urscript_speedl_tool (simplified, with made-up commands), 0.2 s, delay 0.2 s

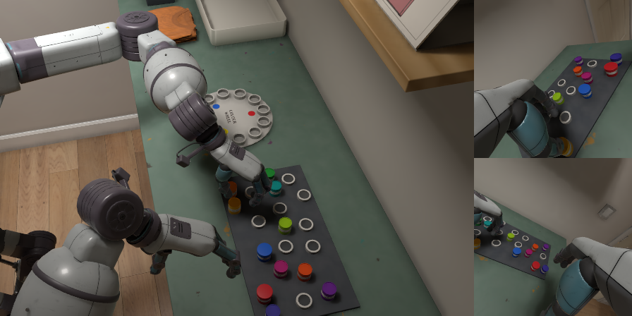R -80 860 495, 0 100 0, 100 0 6, 119, tips 21 -14 152, 30 130 154, 6 130 155. L 14 995 772, 0 100 1, -98 0 20, 43, tips 21 -26 153, 34 -90 154, 9 -90 154. Base. Camera 1088, 0 74 67, 100 0 0

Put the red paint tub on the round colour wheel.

right: speedl(in_tool([0.000, 0.000, 0.000, 0.00, 0.00, 0.00]), a=5)
right: rq_move(0)
right: set_thumb([0.000, 0.000, 0.000])
right: set_index([0.000, 0.000, 0.000])
right: set_middle([0.000, 0.000, 0.000])
left: speedl(in_tool([0.204, -0.091, 0.001, 0.00, 0.00, 0.00]), a=5)
left: rq_move(161)
left: set_thumb([0.000, 0.000, 0.000])
left: set_index([0.000, 0.000, 0.000])
left: set_middle([0.000, 0.000, 0.000])
set_base([0.000, 0.000, 0.00])
